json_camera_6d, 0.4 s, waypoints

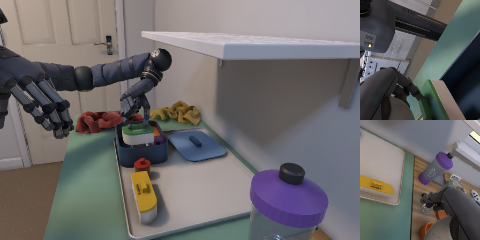R -245 7 393, -3 93 36, 100 5 -4, 96, tips 15 -12 123, 21 106 124, 4 106 125, -13 107 122, -28 104 102. L -132 12 723, 17 98 -11, 93 -12 35, 19, tips 15 -22 124, 16 -67 125, 7 -45 63, -10 -42 56, -22 -41 51. Camera 412, 3 -93 -36
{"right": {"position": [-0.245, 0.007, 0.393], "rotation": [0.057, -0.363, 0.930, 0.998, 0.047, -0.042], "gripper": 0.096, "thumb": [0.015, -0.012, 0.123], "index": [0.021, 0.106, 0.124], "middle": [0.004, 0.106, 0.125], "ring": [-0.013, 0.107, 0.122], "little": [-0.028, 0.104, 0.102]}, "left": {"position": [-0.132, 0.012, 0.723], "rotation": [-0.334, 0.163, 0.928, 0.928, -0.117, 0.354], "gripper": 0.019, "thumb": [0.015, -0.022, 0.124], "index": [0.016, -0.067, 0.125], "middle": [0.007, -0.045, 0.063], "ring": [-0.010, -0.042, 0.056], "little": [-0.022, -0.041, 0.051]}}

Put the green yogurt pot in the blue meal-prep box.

{"right": {"position": [-0.245, 0.007, 0.393], "rotation": [0.057, -0.363, 0.930, 0.998, 0.047, -0.042], "gripper": 0.096, "thumb": [0.015, -0.012, 0.123], "index": [0.021, 0.106, 0.124], "middle": [0.004, 0.106, 0.125], "ring": [-0.013, 0.107, 0.122], "little": [-0.028, 0.104, 0.102]}, "left": {"position": [-0.140, 0.010, 0.727], "rotation": [-0.282, 0.154, 0.947, 0.951, -0.086, 0.297], "gripper": 0.004, "thumb": [0.015, -0.036, 0.121], "index": [0.017, -0.054, 0.122], "middle": [0.007, -0.044, 0.063], "ring": [-0.010, -0.042, 0.056], "little": [-0.021, -0.041, 0.051]}}
